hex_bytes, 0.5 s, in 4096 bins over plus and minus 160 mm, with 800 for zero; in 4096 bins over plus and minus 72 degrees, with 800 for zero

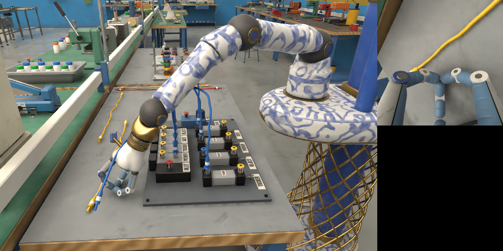R -214 501 602, -49 86 -15, 82 51 26, 3, tips 0 -9 133, 9 5 133, -8 4 133. Base. Camera 1309, 0 45 89, 100 1 0

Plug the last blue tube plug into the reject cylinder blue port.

8047B2781800800800FFF8008287EB7C87E27DE83A7E37DF800800800
